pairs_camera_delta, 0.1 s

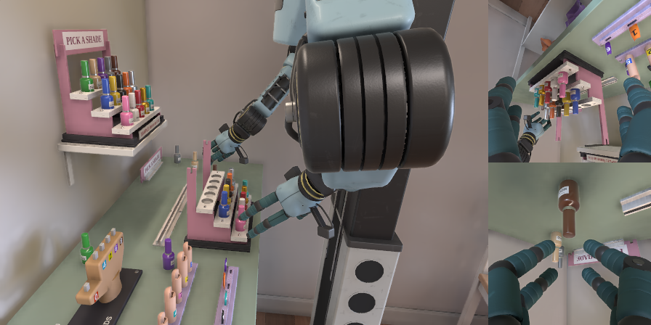R -104 -22 1135, -58 45 68, -64 25 -72, 29, tips 19 -23 131, 19 23 131, -19 22 131, -19 -22 131. L 62 109 696, -42 50 76, -81 18 -56, 112, tips 19 66 131, 19 -66 131, -19 -66 131, -19 66 131. Base. Camera 511, 6 -93 -37

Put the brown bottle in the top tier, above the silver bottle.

R: position x=+0 y=+15 z=+6 rotation rx=+0.2 ry=-3.2 rz=-1.3 grip=-23 thumb thumb_x=+0 thumb_y=+11 thumb_z=+0 index index_x=+0 index_y=-12 index_z=+0 middle middle_x=+0 middle_y=-11 middle_z=+0 ring ring_x=+0 ring_y=+11 ring_z=+0 | L: position x=+0 y=+0 z=+0 thumb thumb_x=+0 thumb_y=+0 thumb_z=+0 index index_x=+0 index_y=+1 index_z=+0 middle middle_x=+0 middle_y=+1 middle_z=+0 ring ring_x=+0 ring_y=-1 ring_z=+0 | base forward=+0 left=+0 turn_left=+0.0
